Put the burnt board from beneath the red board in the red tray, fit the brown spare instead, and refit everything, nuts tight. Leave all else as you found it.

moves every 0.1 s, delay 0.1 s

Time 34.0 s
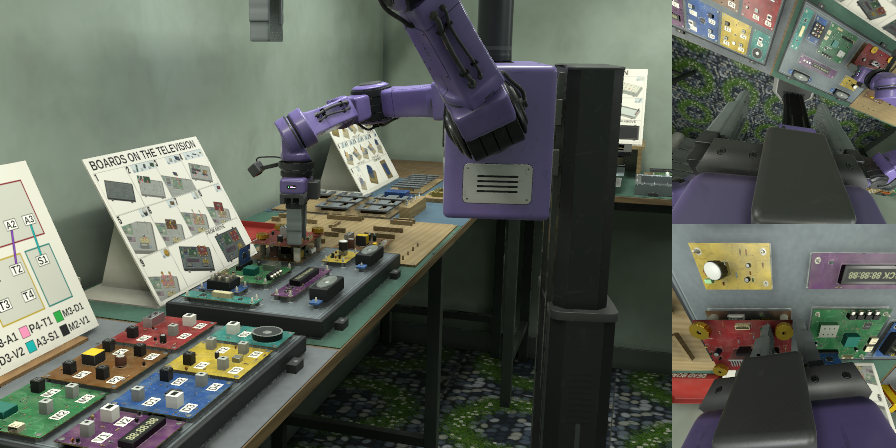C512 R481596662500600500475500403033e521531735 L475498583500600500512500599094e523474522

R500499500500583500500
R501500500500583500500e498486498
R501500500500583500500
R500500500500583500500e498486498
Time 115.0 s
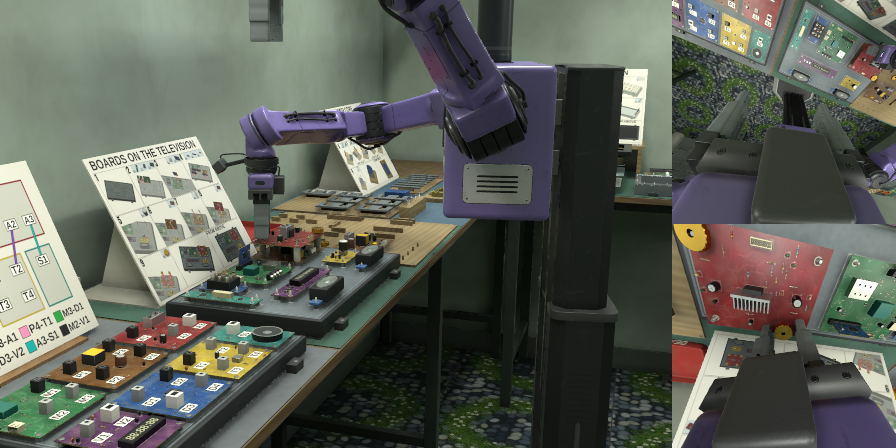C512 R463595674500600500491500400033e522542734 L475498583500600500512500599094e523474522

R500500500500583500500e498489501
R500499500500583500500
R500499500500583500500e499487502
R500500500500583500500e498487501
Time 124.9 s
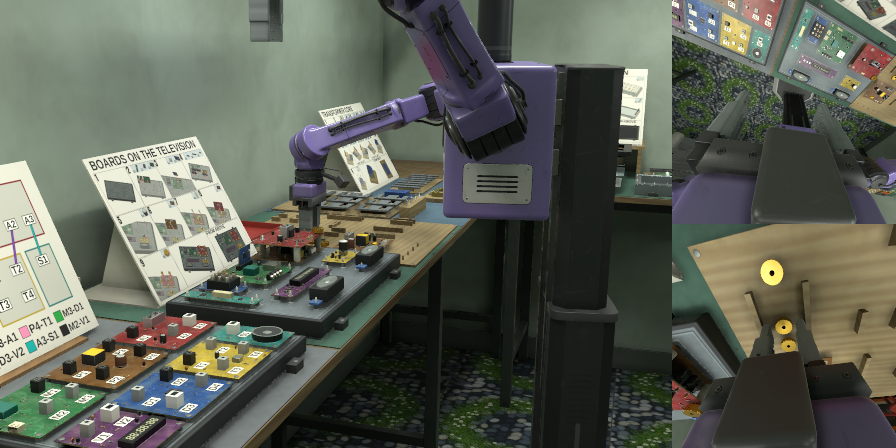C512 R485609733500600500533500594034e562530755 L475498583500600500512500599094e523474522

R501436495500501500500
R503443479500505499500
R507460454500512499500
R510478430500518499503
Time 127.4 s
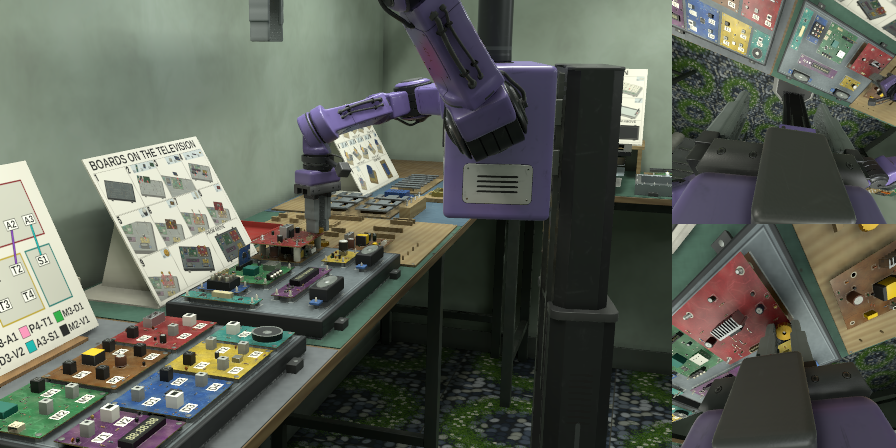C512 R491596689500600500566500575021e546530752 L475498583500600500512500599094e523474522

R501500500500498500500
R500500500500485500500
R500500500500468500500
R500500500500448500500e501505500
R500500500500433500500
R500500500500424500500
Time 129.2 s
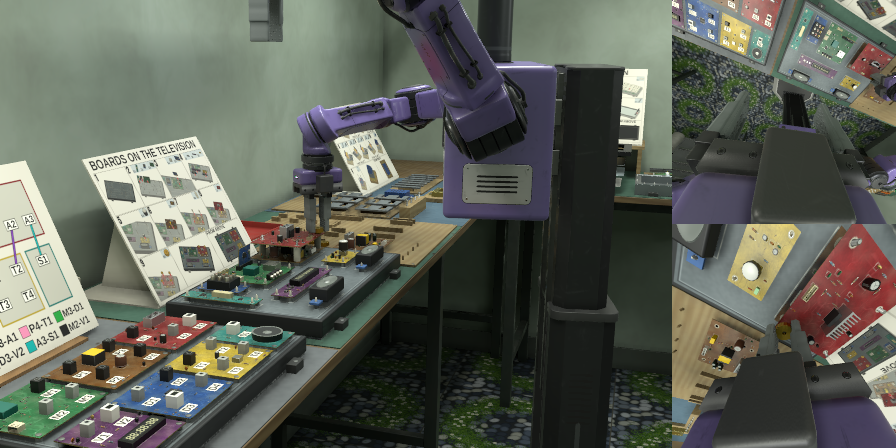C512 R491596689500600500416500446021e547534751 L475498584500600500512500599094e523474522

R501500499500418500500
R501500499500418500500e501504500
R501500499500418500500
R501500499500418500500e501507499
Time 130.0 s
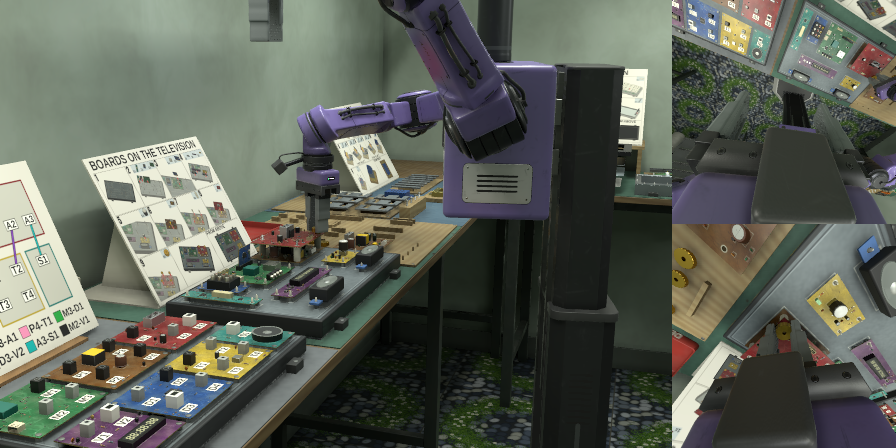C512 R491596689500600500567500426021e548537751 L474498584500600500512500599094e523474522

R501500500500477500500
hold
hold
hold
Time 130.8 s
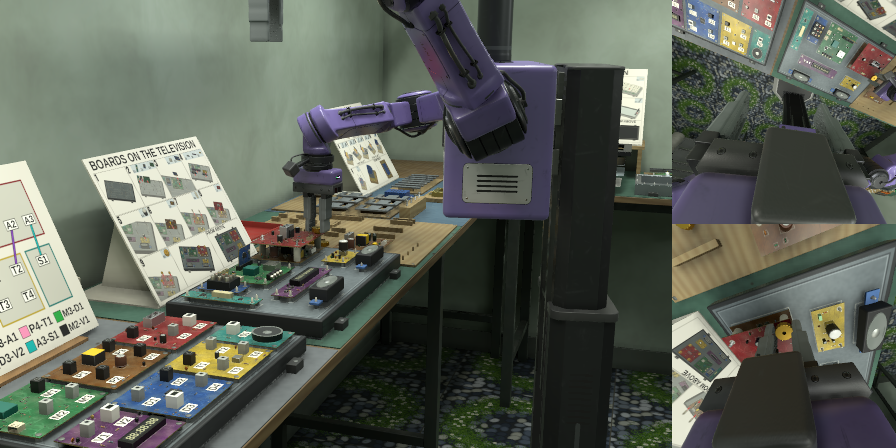C512 R491596689500600500590500456034e548537751 L474498583500600500512500599094e523474522

hold
R499500500500508500500e499502499
R500500500500523500500
R500500500500543500500
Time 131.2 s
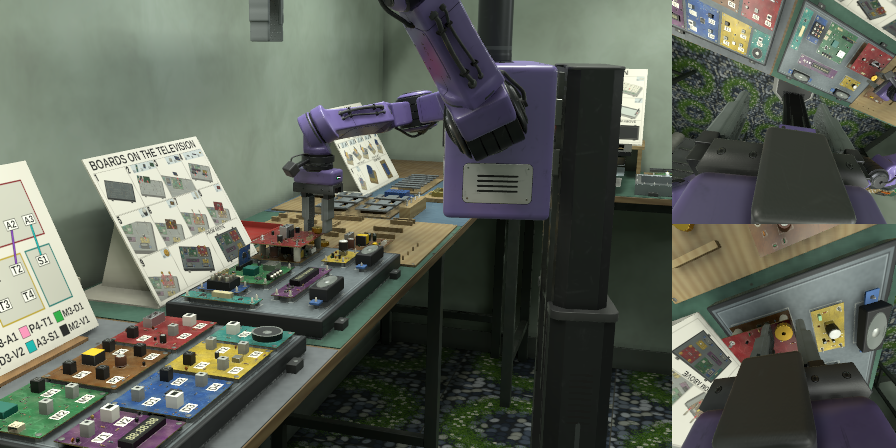C512 R491596689500600500589500454033e548537751 L475498583500600500512500599094e523474522

R500500500500561500500e499498500
R500500500500573500500
R500500500500580500500
R500500500500582500500e499496500
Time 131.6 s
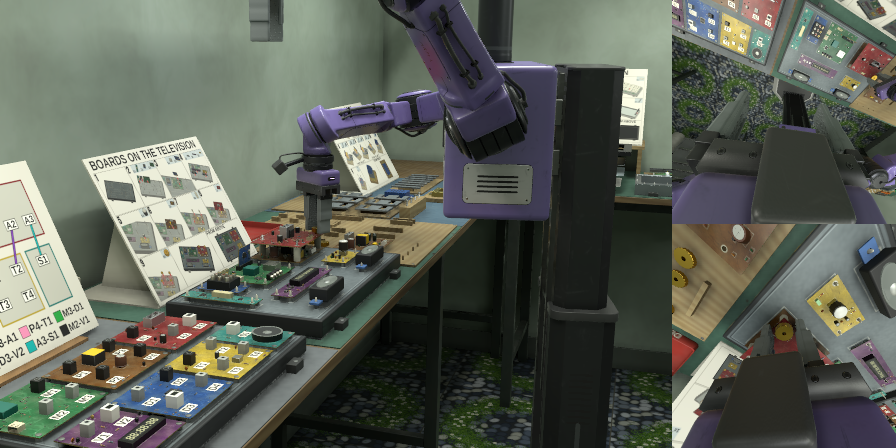C512 R491596689500600500552500415033e548537751 L475498583500600500512500599094e523474522

R500500500500583500500
R500500500500583500500
R500500500500583500500e499497500
R500499500500583500500
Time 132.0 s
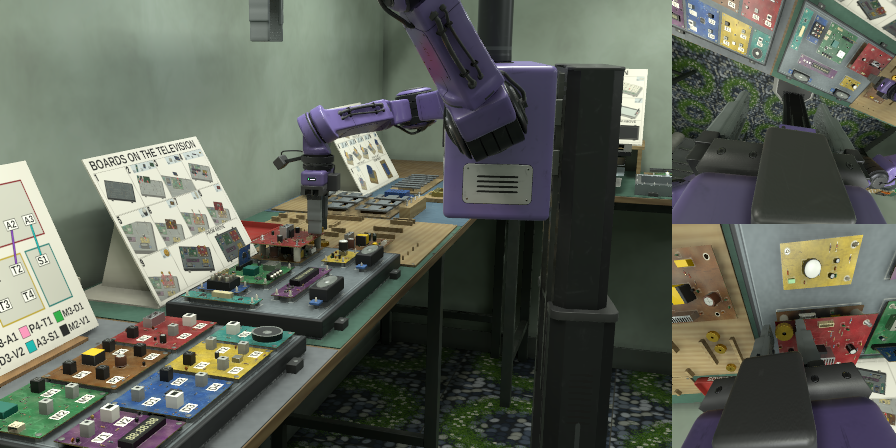C512 R491596689500600500466500406033e547535751 L475497583500600500512500599094e523474522

R501500500500583500500
R501500500500583500500e500498500
R500500500500583500500
R500500500500583500500
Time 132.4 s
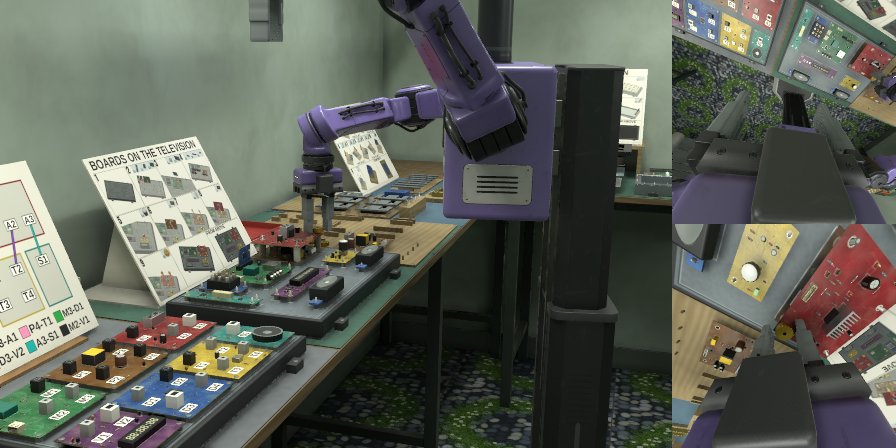C512 R491596689500600500405500468033e547534751 L475497583500600500512500599094e523474522

R500500500500583500500
R500500500500583500500e499497500
R500500499500583500500
R500500500500583500500
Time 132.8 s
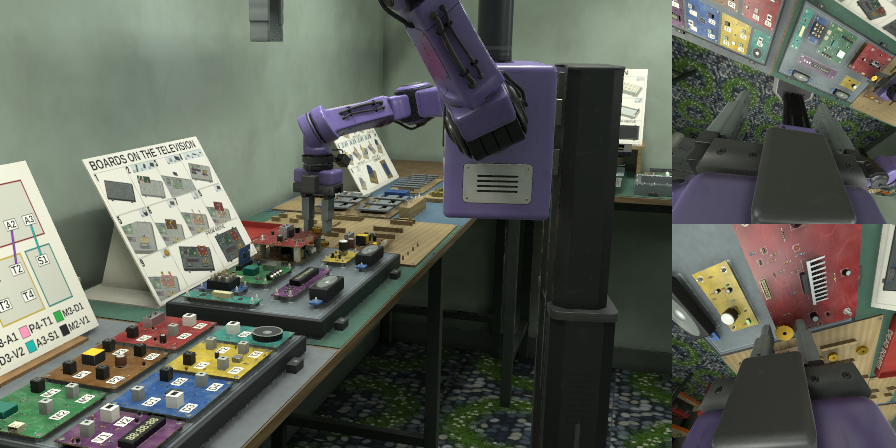C512 R491596689499600500416499554033e547532751 L475498583500600500512500599094e523474522

R500500500500583500500
R500499500499583500500e500496500
R500499500499582500500
R501500500499582500500
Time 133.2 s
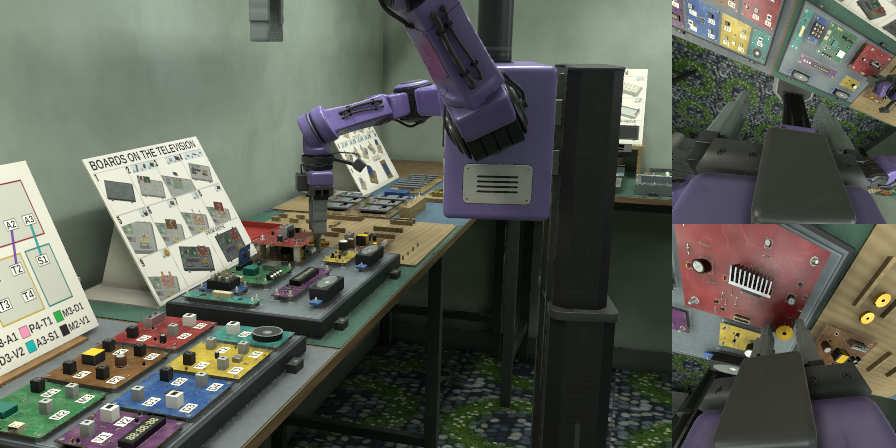C512 R491596689500600501490499599033e546531751 L475497583500600500512500599094e523474522

R500500500500583500500e499497500
R500500500500578500500
R500500500500569500500
R500500500500552500500
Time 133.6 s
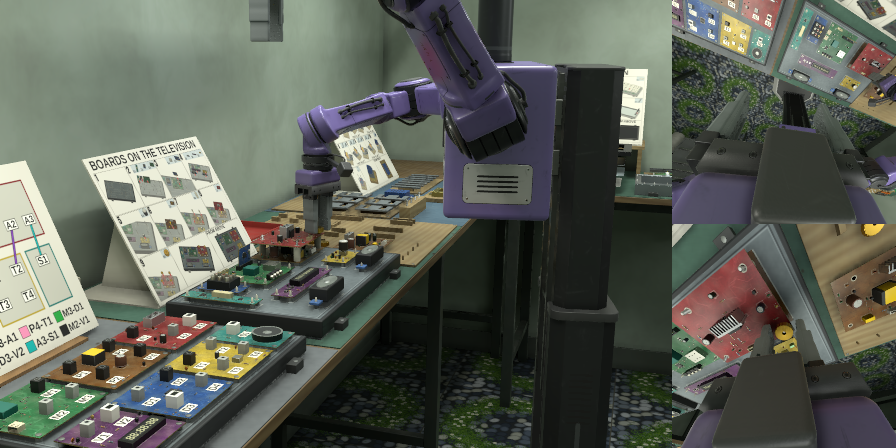C512 R491596689500600500571500571033e546530751 L475498583500600500512500599094e523474522

R500500500500532500500
R500500499500515500467
hold
hold
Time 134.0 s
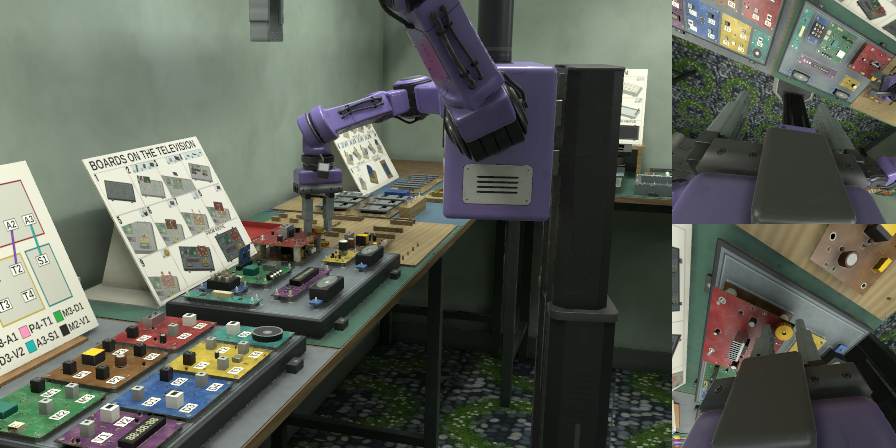C512 R491596689500600500595500532031e546529751 L475497583500600500512500599094e523474522

hold
R500500500500491500500
R500500500500476500500e501504500
R500500500500457500500
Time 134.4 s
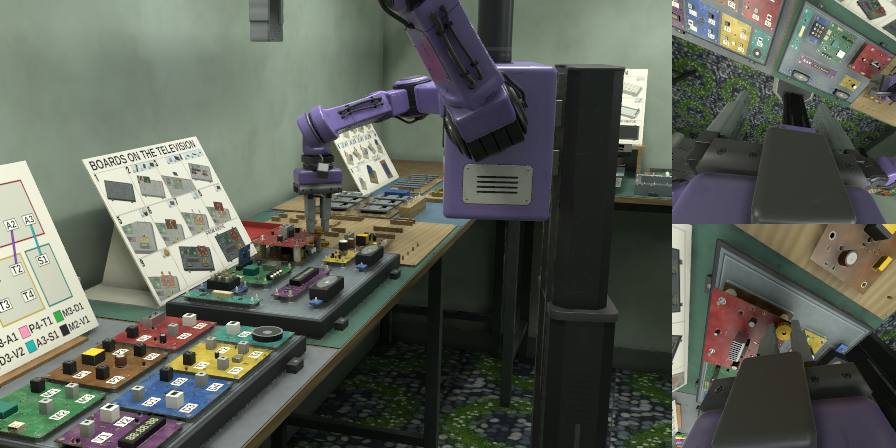C512 R491596689500600500594500535021e546529751 L475498583500600500512500599094e523474522

R500500500500439500500
R500500500500427500500e500505499
R500500500500421500500
R500500500500418500500
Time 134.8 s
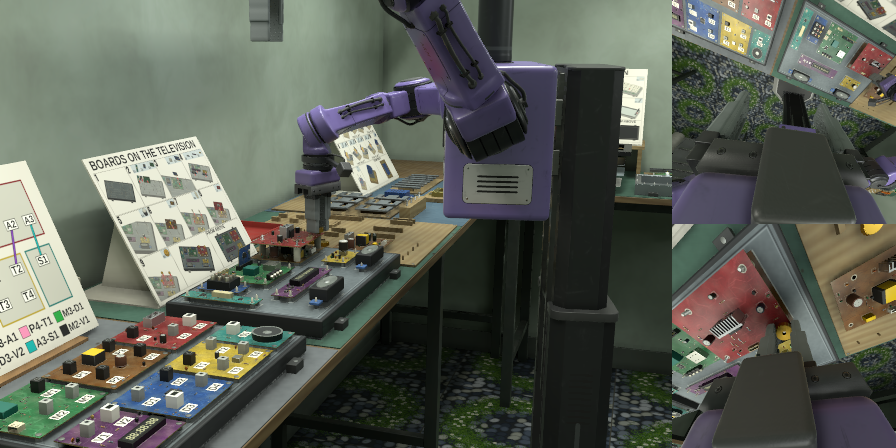C512 R491596689500600500555500584021e546530751 L475497583500600500512500599094e523474522

R500500500500417500500e502507500
R500500500500417500500
R500500499500417500500
R500500499500417500500
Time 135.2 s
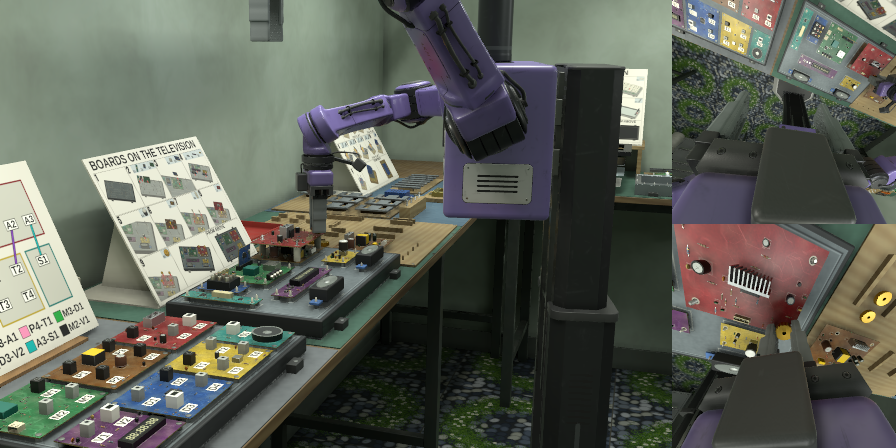C512 R491596689500600500469500595021e547531752 L475498583500600500512500599094e523474522

R500500499500417500500e501506500
R500500499500417500500
R500500499500417500500
R500500499500417500500
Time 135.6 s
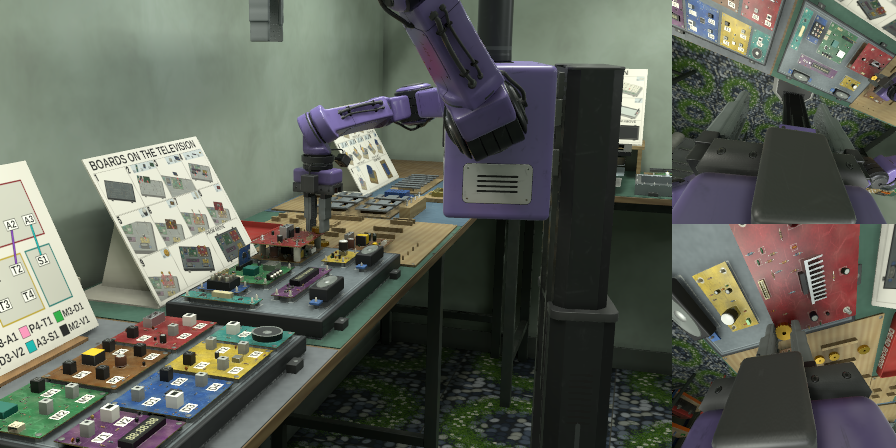C512 R491596689500600500406500535021e547533751 L475498584500600500512500599094e523474522

R501500499500417500500e501504500
R501500499500417500500
R501500499500417500500e501508499
R501500499500417500500
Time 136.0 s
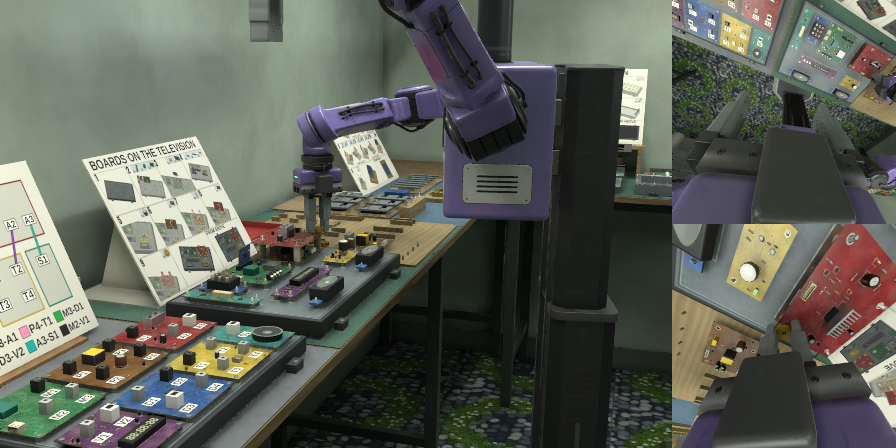C512 R491596689500600500414500449021e547534751 L474498584500600500512500599094e523474522

R501500499500417500500
R501500499500417500500
R501500499500417500500e501505500
R501500499500417500500
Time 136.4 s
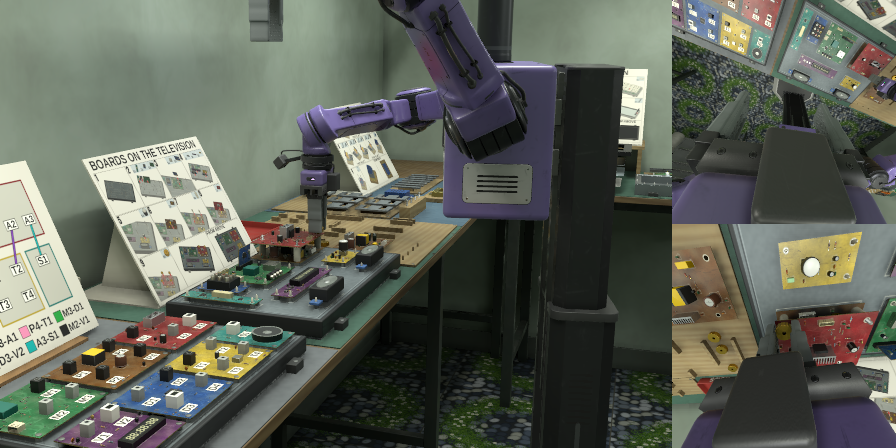C512 R491596689500600500486500401021e547535751 L475498583500600500512500599094e523474522

R501500499500417500500
R501500499500422500500e501506499
R501500500500431500500
R501500500500448500500
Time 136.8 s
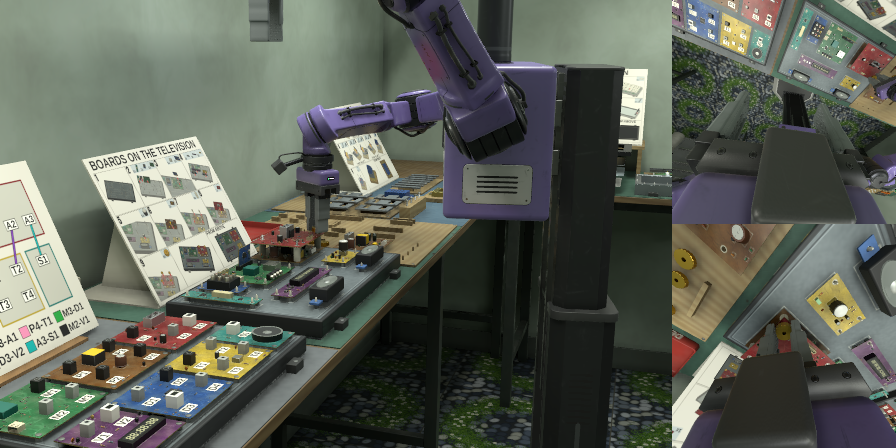C512 R491596689500600500567500426021e547537751 L474498583500600500512500599094e523474522

R501500500500468500500
hold
hold
hold
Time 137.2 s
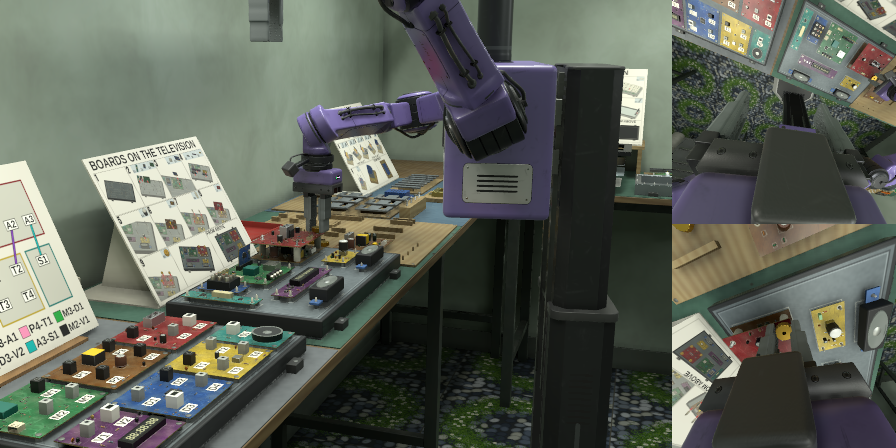C512 R491596689500600500589500455021e548537751 L474498583500600500512500599094e523474522

hold
R501500500500500500512
hold
hold
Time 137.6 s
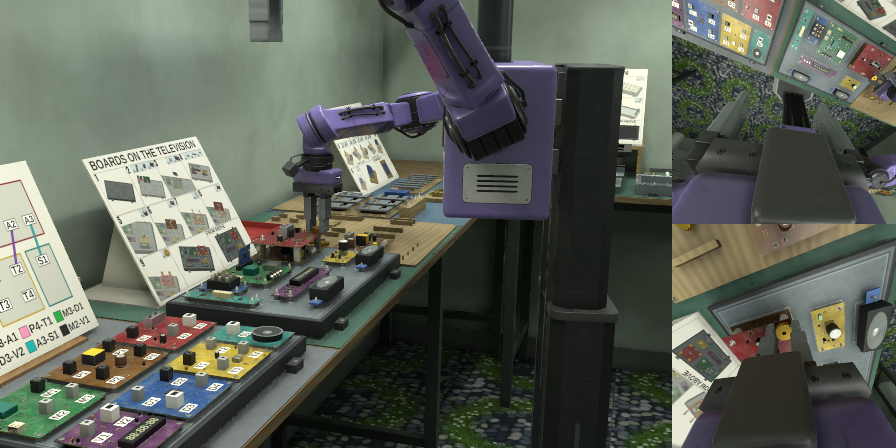C512 R491596689500600500589500455033e548537751 L474498583500600500512500599094e523474522

hold
R500500500500503500500
R500500500500516500500
R500499500500532500500
R500499500500552500500e499498500
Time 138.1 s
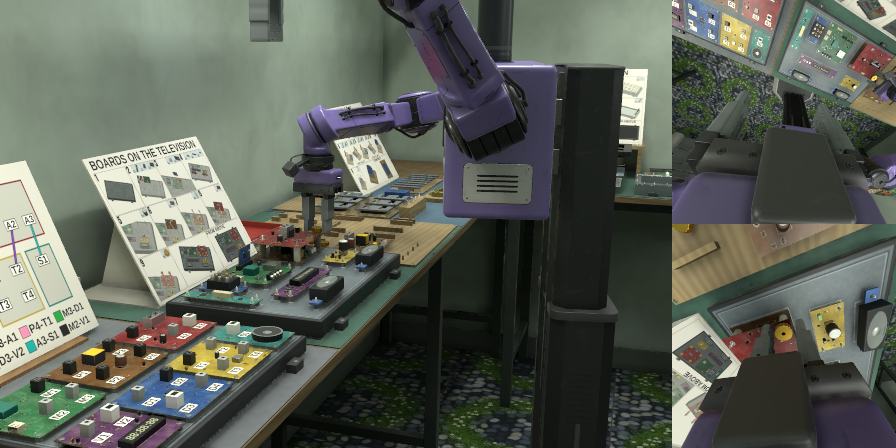C512 R491596689500600500588500452033e548537751 L475498583500600500512500599094e523474522

R500499500500567500500
R500500500500577500500
R500500500500581500500e499497500
R499500500500583500500
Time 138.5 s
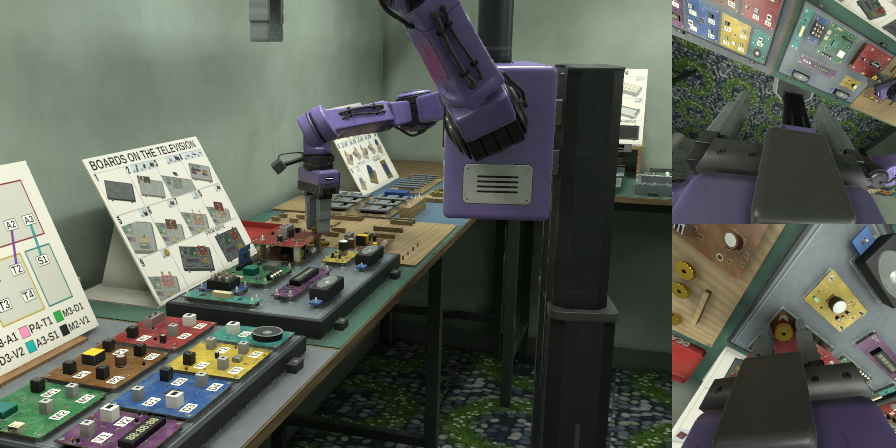C512 R491596689500600500543500410033e548536751 L475498583500600500512500599094e523474522

R500500500500583500500
R500500500500583500500e500498500
R500500500500583500500
R500500500500583500500
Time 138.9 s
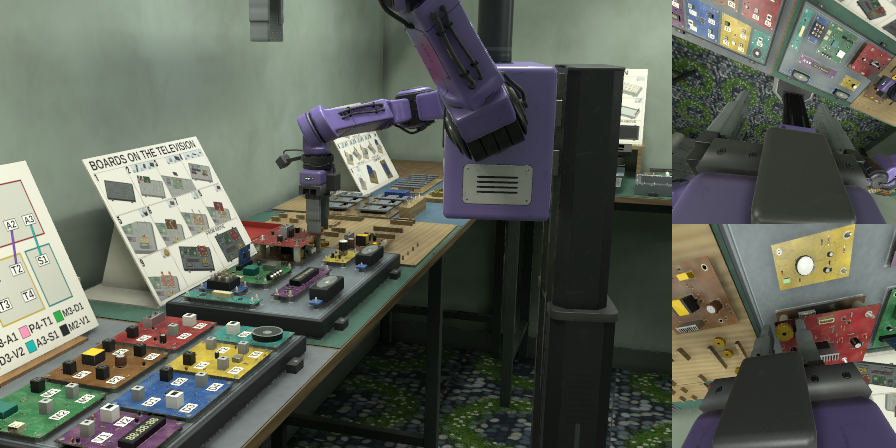C512 R491596689500600500456500410033e547535751 L475497583500600500512500599094e523474522

R500500500500583500500
R500500500500583500500e499497500
R500500500500583500500
R500500500500583499500
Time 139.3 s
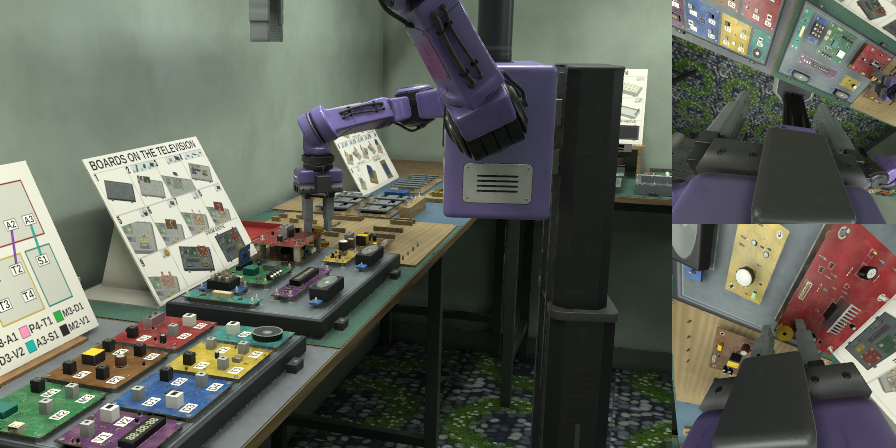C512 R491596689500600500402499478033e547533751 L475498583500600500512500599094e523474522

R500499500500583499500
R500499500500583500500e498497499
R500500500500583500500
R500500500500583500500
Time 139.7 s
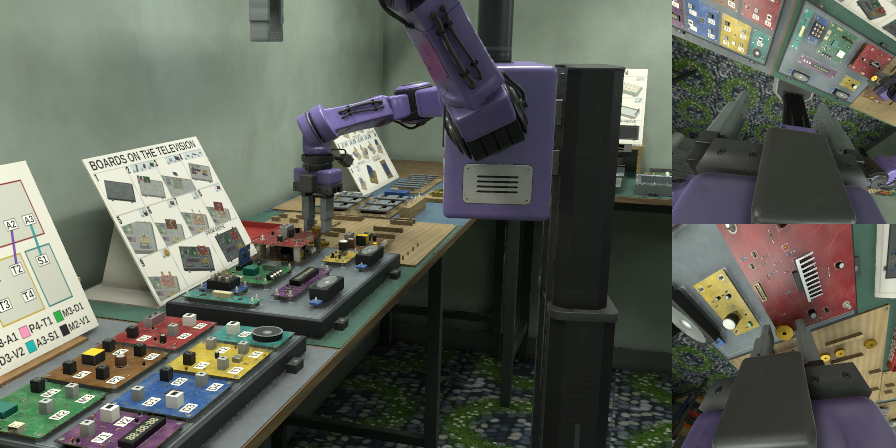C512 R491596689500600500422500563033e547532751 L475497583500600500512500599094e523474522

R500500500500583500500
R500499500500583500500e498496499
R500500499500583500500
R501500500500583500500
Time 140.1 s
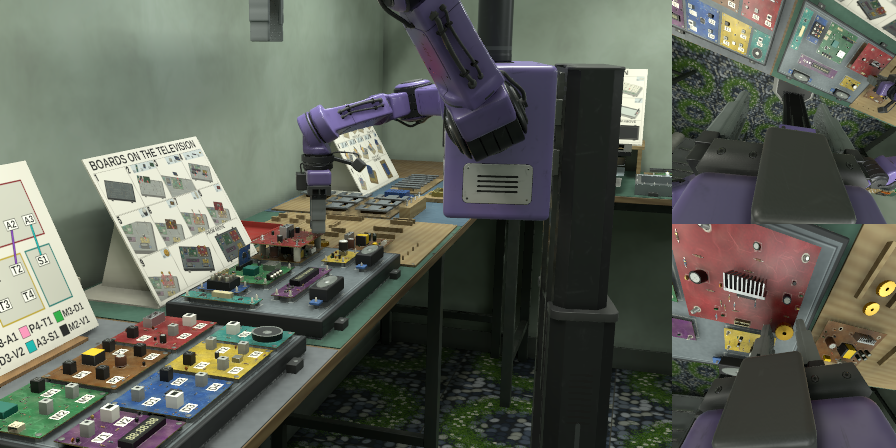C512 R491596689500600500501500600033e546530751 L475498583500600500512500599094e523474522

R500500500500581500500e499496500
R500500500500573500500
R500500500500562500500
R500500500500542500500
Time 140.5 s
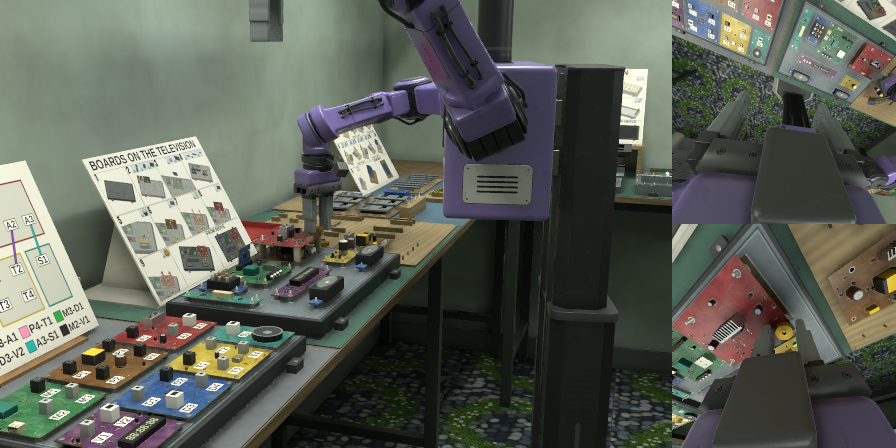C512 R491596689500600500577500564033e546529751 L475498583500600500512500599094e523474522

R500500500500523500467
hold
hold
hold
